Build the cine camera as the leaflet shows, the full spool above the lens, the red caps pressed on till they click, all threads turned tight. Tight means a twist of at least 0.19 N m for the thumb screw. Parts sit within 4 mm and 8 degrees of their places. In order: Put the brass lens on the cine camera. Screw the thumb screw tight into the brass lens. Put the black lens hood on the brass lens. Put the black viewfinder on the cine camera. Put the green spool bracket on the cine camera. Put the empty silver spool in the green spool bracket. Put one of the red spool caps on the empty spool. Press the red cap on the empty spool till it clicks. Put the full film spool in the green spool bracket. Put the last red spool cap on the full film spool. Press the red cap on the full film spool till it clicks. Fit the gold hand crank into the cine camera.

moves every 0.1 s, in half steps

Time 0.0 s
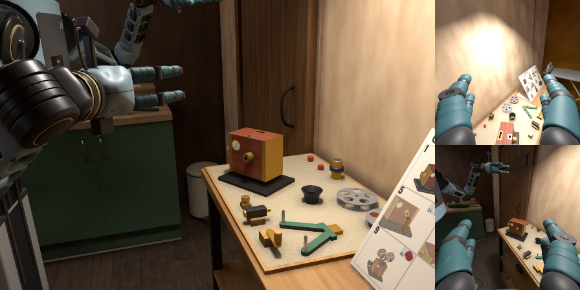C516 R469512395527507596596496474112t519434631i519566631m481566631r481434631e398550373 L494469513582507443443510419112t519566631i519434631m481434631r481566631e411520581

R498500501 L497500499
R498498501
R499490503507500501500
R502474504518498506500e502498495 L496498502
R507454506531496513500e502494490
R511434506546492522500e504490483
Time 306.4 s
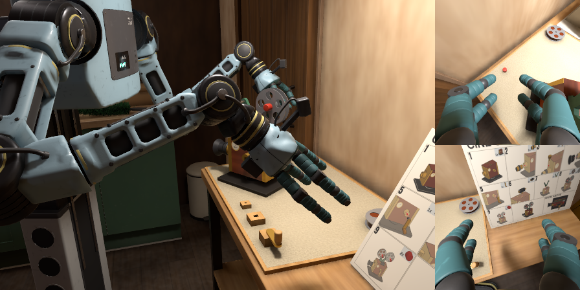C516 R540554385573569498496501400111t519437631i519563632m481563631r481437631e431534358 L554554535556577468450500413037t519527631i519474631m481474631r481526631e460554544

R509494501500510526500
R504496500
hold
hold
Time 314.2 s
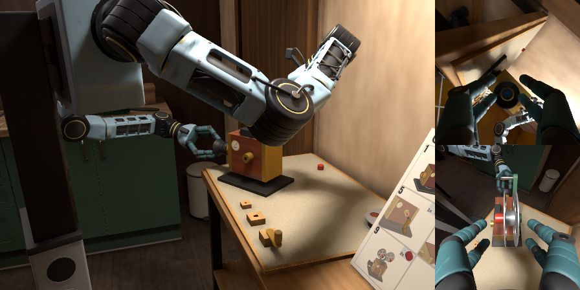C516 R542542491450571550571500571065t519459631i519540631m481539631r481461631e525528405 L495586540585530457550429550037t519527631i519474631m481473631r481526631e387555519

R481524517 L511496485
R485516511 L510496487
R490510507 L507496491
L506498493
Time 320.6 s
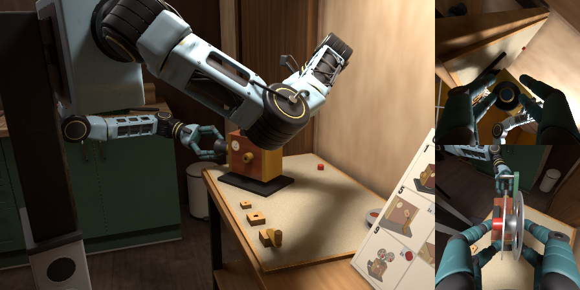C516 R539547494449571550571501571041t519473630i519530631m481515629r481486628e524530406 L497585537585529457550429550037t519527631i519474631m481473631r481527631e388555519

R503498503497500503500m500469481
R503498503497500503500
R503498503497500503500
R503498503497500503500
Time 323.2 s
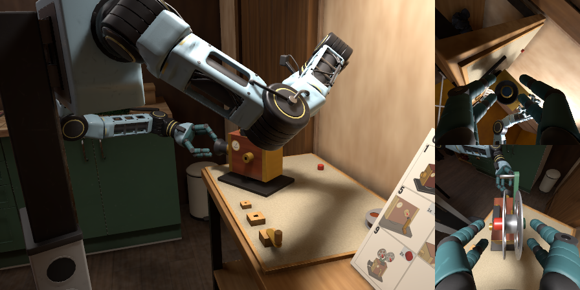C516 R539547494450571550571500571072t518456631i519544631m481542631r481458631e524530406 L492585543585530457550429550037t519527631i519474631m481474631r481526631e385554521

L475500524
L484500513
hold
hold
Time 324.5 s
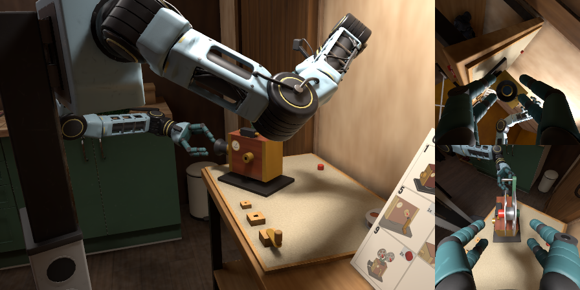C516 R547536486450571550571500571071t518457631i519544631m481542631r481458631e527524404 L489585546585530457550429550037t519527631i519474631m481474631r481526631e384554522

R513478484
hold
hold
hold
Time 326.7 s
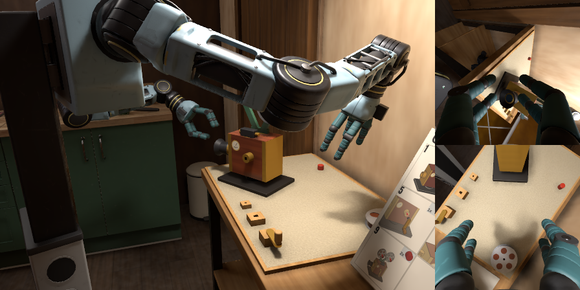C516 R575562456475594523566499575110t518437631i519563631m481564631r481437631e529518395 L491575558573561468563422494037t519527631i519474631m481474631r481526631e384548540

R576586412472494469500 L506466534551516509500
R574586414472494469500 L504464535551516509500
R569584421474494470500 L504466535552518510500
R560582431478496473500 L505466537552518510500
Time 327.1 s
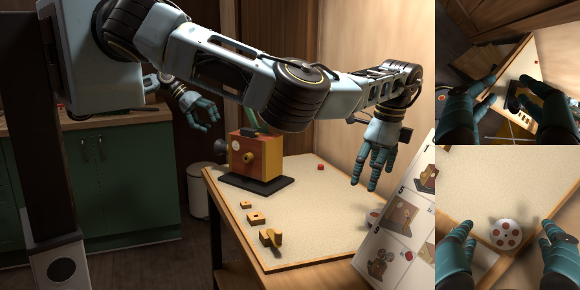C516 R587576442490599508564500577110t518437631i519563631m481564631r481437631e529518395 L492570564567572480565431467037t519527631i519474631m481474631r481526631e385544547

R545576448483498479500 L507466536552518510500
R529568466487498486500 L507466536551516509500
R514554481 L506466534551516509500
R505540491 L504466535551516509500
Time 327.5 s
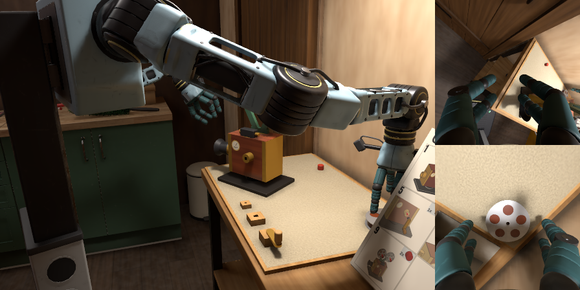C516 R594588435499600500563501578110t518437631i519563631m481563631r481437631e529520397 L493565570561579496564448443037t519527631i519474631m481474631r481526631e387540554

R499522498498500496500 L504466535551518509500
R497510499 L504466535551518509500
L504466535551518509500
L505466533551518509500
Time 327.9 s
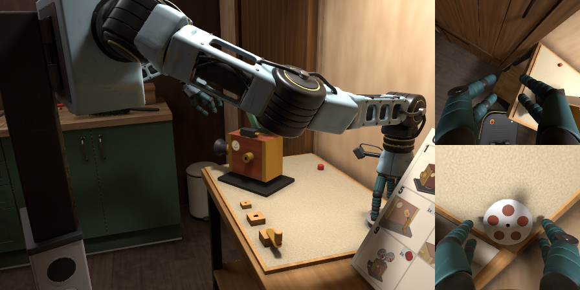C516 R594591434500600499563501578110t518437631i519563631m481563631r481437631e528521398 L494560576558581511560467427037t519527631i519474631m481474631r481526631e389536559

L504468531550516509500
L504472529544514507500
L501478523535512507500
L501484517526508504500
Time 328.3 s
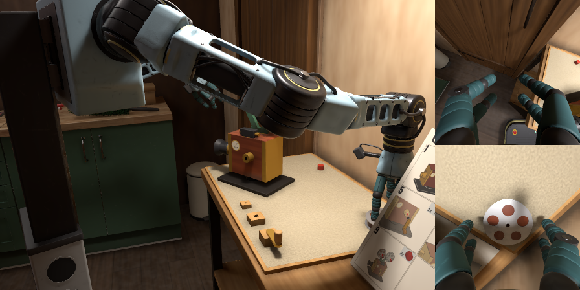C516 R594591434500600499563501578110t518437631i519563631m481563631r481437631e528521398 L495555582555578529554493416037t519527631i519474631m481474631r481526631e391532563

L499490509516504502500
hold
hold
hold
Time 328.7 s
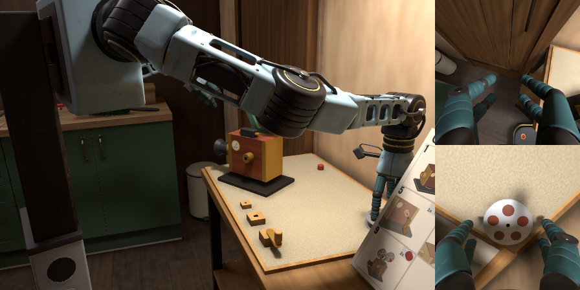C516 R594591434500600499563501578110t518437631i519563631m481563631r481437631e528521398 L495554583555577533552499415037t519527631i519474631m481474631r481526631e391532563

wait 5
R497504499
R498510501502500499500
R498518501
R496526502
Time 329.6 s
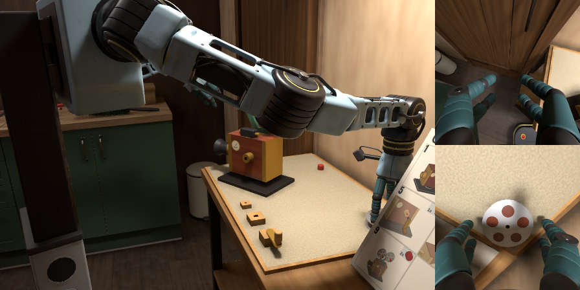C516 R594592434500600500563500578110t518437631i519563631m481563631r481437631e528522398 L495554583555577533552499415037t519527631i519474631m481474631r481526631e391532563

R496528502
R496528502
R496524500
R497522499
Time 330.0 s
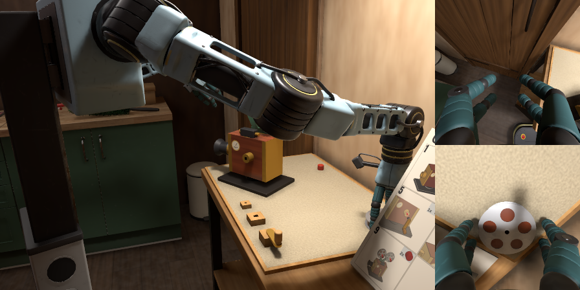C516 R594597435500600500563500578110t518437631i519563631m481563631r481437631e528523400 L495554583555577533552499415037t519527631i519474631m481474631r481526631e391532563

R497516499
R497512499
hold
R497502499
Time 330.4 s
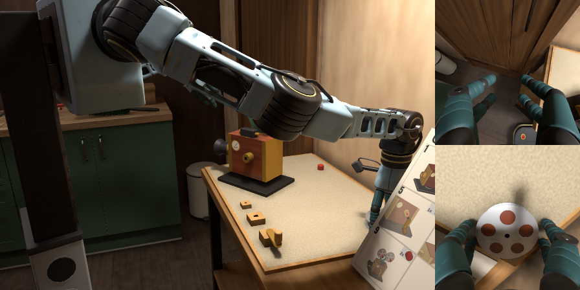C516 R594599435500600500563500578110t518437631i519563631m481563631r481437631e528524401 L495554583555577533552499415037t519527631i519474631m481474631r481526631e391532563

hold
hold
Rt500507500i500494500m500494500r500506500
Rt500513500i500488500m500488500r500512500
hold
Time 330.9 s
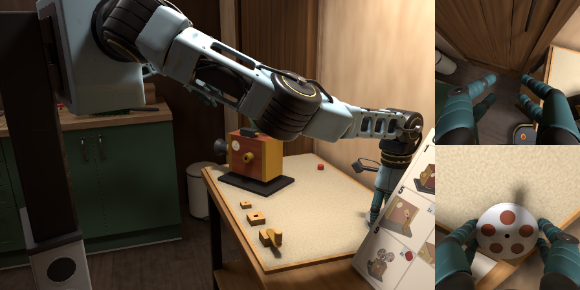C516 R594599435500600500563500578094t518446631i519556632m481556632r481444632e528524401 L495554583555577533552499415037t519527631i519474631m481474631r481526631e391532563

Rt500505500i500491500m500490500r500510500
Rt500498501i500501500m500501500r500504500
Rt500504501i500498501m500497501
Rt500510501i500491501m500491501r500508501
Rt500514500i500482501m500482501r500516501
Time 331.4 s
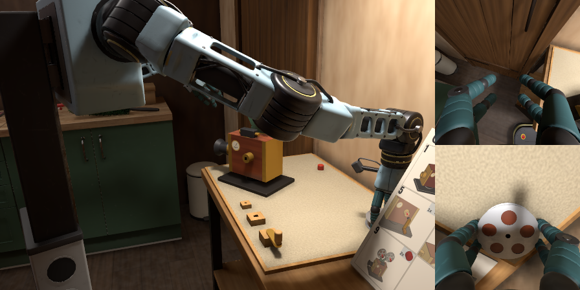C516 R594599435500600500563500578088t518449631i519553632m481554631r481449631e528524401 L495554583555577533552499415037t519527631i519474631m481474631r481526631e391532563

Rt500514500i500480501m500480501r500518501
hold
hold
R496490500501500502500
R494480500503500501500
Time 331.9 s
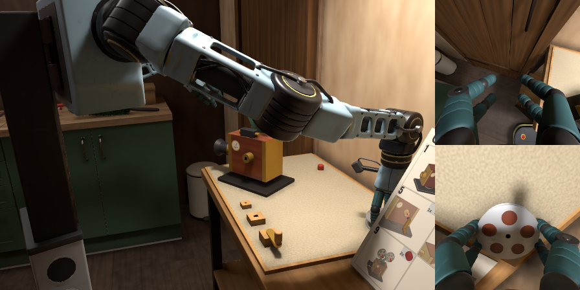C516 R594599435500600500563500578087t519450631i519552632m481553631r481450632e528524401 L495554583555577533552499415037t519527631i519474631m481474631r481526631e391532563

R488462503503502497500
R477448508505504491500
R454436515507508482500
R430434523511512474500
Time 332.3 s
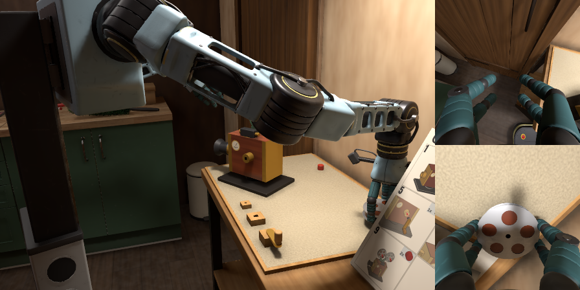C516 R592594436503600502564497577087t519450631i519552632m481553631r481450632e526523393 L495554583555577533552499415037t519527631i519474631m481474631r481526631e391532563

R406438533513516464500
R390442542517518458500
R379446549521518457500
R374448551520520455500
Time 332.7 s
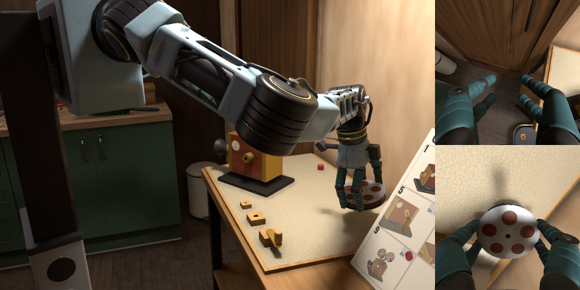C516 R579584441523597507568479571087t519450631i519552632m481553631r481450632e518521375 L495554583555577533552499415037t519527631i519474631m481474631r481526631e391532563

R372450552522520454500
R374450551522520454500
R377450552522518454500
R378450551523518456500
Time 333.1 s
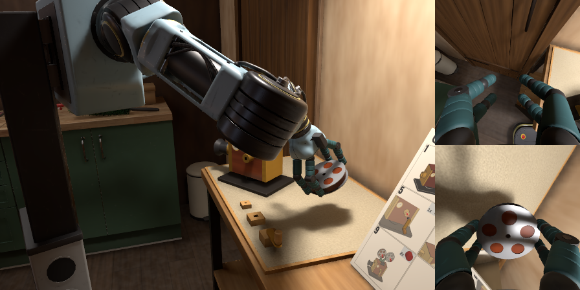C516 R560576449548587513566454560087t519450631i519552632m481553631r481450632e513520368 L495554583555577533552499415037t519527631i519474631m481474631r481526631e391532563

R383450556525516457500e477558523
R390450559529514460500e475566534
R400450566535506466500
R409450573540498470500
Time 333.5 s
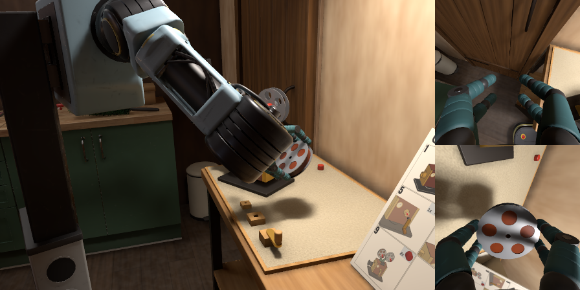C516 R540567459570568520556430545087t519449631i519552632m481553631r481450632e509529372 L495554583555577533552499415037t519527631i519474631m481474631r481526631e391532563

R419452580544490475500
R425452584546484476500
R427454585547482478500
R428454587550482479500e475542534
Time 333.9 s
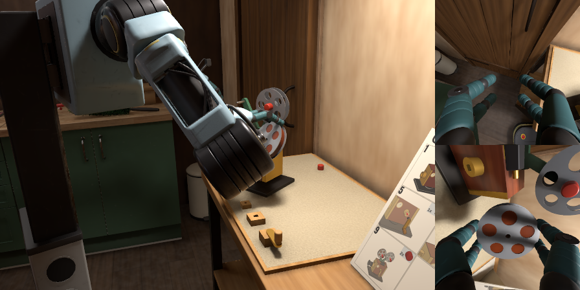C516 R528559473576551540543414528087t519449631i519552632m481553631r481450632e504538377 L495554583555577533552499415037t519527631i519474631m481474631r481526631e391532563

R428456587550480479500e476540541
R429456589550480479500e477540544
R429456589547480478500e476538547
R429456589548480480500e477536553
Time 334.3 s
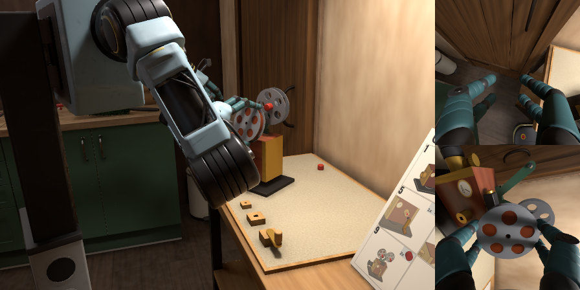C516 R517552487576529558531405507087t519449631i519552632m481553631r481450632e500545384 L495554583555577533552499415037t519527631i519474631m481474631r481526631e391532563

R435458588545480479500
R446462584542482482500
R465470576533484486500
R485478563524488490500 L499498498
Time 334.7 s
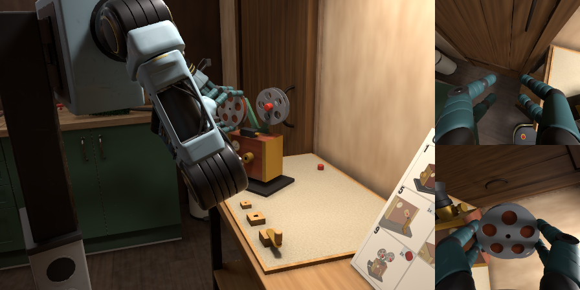C516 R508546500573509568522403489087t519449631i519552632m481553631r481450632e496550393 L495554583555577533552499415037t519527631i519474631m481474631r481526631e391532563

R502488547
R511494530507496495500
R511498515
hold
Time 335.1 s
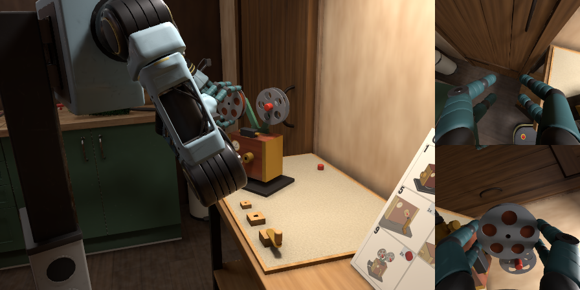C516 R508543508570500571519404481087t519449631i519552632m481553631r481450632e497551398 L495554584555577533552499415037t519527631i519474631m481474631r481526631e391532563

R504500498500500500500
R501498497
hold
hold
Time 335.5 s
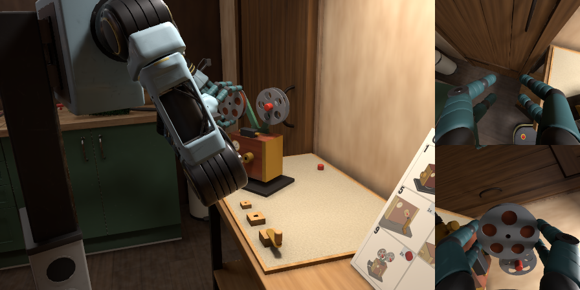C516 R508543509570500571519404481087t519449631i519552632m481553631r481450632e497551398 L495554583555577533552499415037t519527631i519474631m481474631r481526631e391532563

hold
hold
hold
hold
R498500496
R500500496
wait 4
R499500498
hold
R502502499
R504504500502502499500
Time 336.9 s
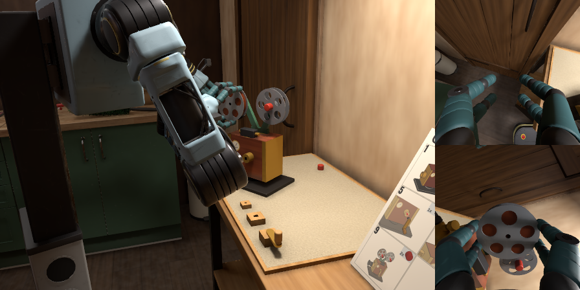C516 R509544509570500571519404481087t519449631i519552632m481553631r481450632e497551398 L495554583555577533552499415037t519527631i519474631m481474631r481526631e391532563

R506504504
R506502504
R507500506i501482501m501481501r501515501
R508500508
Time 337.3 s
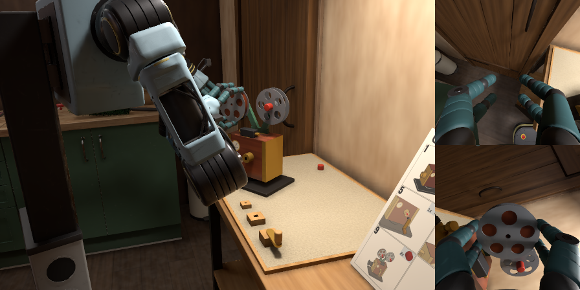C516 R510545510571499571519404481087t519449631i519552632m481553631r481450632e497551399 L495554583555577533552499415037t519527631i519474631m481474631r481526631e391532563

R508500508
R508498508
R509498507498500501500
R509498507
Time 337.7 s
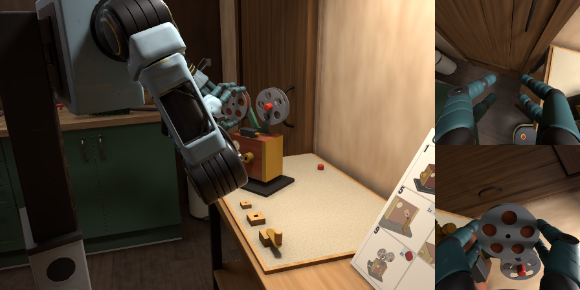C516 R511545511571499571519404481087t519449631i519552632m481553631r481450632e497551400 L495554583555577533552499415037t519527631i519474631m481474631r481526631e391532563

R509498507498502501500e510498513
R509498507498502501500
R509498507
R510498509499500503500
